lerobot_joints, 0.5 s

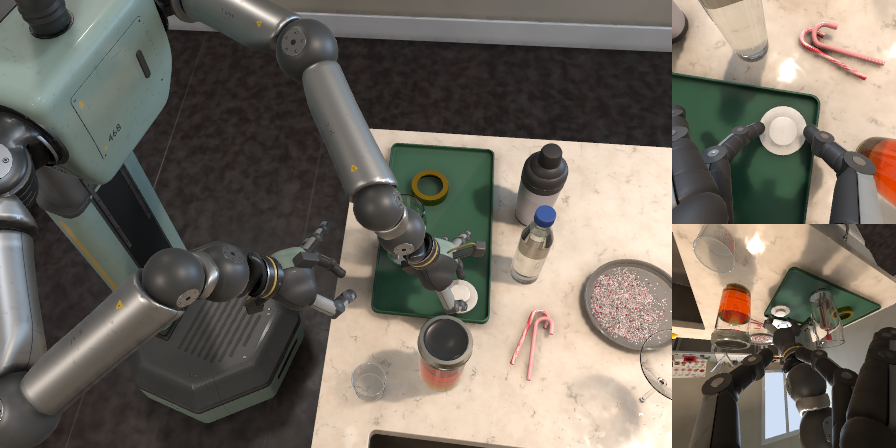R joints 67 54 -49 119 -72 -12 11, 583 -134 223, 49 50 -71, -71 71 1, 24, tips 0 -21 144, 23 100 132, 0 21 146, -23 100 132. L joints 95 -10 -122 46 -63 -2 -99, 744 11 48, 44 17 -88, 34 -94 0, 44, tips 0 32 145, 23 -103 129, 0 -30 147, -23 -102 129. Torso joints 794. Camera 823 -532 1160, -27 45 -85, 91 40 -7
{"right_j1.pos": 67.4, "right_j2.pos": 53.6, "right_j3.pos": -49.3, "right_j4.pos": 119.0, "right_j5.pos": -71.9, "right_j6.pos": -11.8, "right_j7.pos": 10.7, "right_grip.pos": 19, "right_thumb_x.pos": 0.0, "right_thumb_y.pos": -21.4, "right_thumb_z.pos": 144.4, "right_index_x.pos": 23.0, "right_index_y.pos": 99.8, "right_index_z.pos": 131.7, "right_middle_x.pos": 0.0, "right_middle_y.pos": 20.6, "right_middle_z.pos": 146.4, "right_ring_x.pos": -23.0, "right_ring_y.pos": 99.8, "right_ring_z.pos": 131.7, "left_j1.pos": 94.6, "left_j2.pos": -10.0, "left_j3.pos": -122.3, "left_j4.pos": 45.6, "left_j5.pos": -63.3, "left_j6.pos": -2.1, "left_j7.pos": -99.5, "left_grip.pos": 35, "left_thumb_x.pos": 0.0, "left_thumb_y.pos": 32.1, "left_thumb_z.pos": 144.9, "left_index_x.pos": 23.0, "left_index_y.pos": -102.7, "left_index_z.pos": 128.8, "left_middle_x.pos": 0.0, "left_middle_y.pos": -30.0, "left_middle_z.pos": 146.8, "left_ring_x.pos": -23.0, "left_ring_y.pos": -102.1, "left_ring_z.pos": 129.4, "t1.pos": 794.4}

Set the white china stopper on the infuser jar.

{"right_j1.pos": 67.6, "right_j2.pos": 53.5, "right_j3.pos": -49.3, "right_j4.pos": 119.0, "right_j5.pos": -72.1, "right_j6.pos": -11.7, "right_j7.pos": 10.9, "right_grip.pos": 20, "right_thumb_x.pos": 0.0, "right_thumb_y.pos": -21.2, "right_thumb_z.pos": 144.4, "right_index_x.pos": 23.0, "right_index_y.pos": 103.3, "right_index_z.pos": 128.2, "right_middle_x.pos": 0.0, "right_middle_y.pos": 20.4, "right_middle_z.pos": 146.2, "right_ring_x.pos": -23.0, "right_ring_y.pos": 103.3, "right_ring_z.pos": 128.2, "left_j1.pos": 93.1, "left_j2.pos": -10.0, "left_j3.pos": -121.8, "left_j4.pos": 44.8, "left_j5.pos": -63.0, "left_j6.pos": -3.3, "left_j7.pos": -100.2, "left_grip.pos": 35, "left_thumb_x.pos": 0.0, "left_thumb_y.pos": 32.3, "left_thumb_z.pos": 145.1, "left_index_x.pos": 23.0, "left_index_y.pos": -103.2, "left_index_z.pos": 128.8, "left_middle_x.pos": 0.0, "left_middle_y.pos": -30.4, "left_middle_z.pos": 146.9, "left_ring_x.pos": -23.0, "left_ring_y.pos": -102.4, "left_ring_z.pos": 129.5, "t1.pos": 793.0}
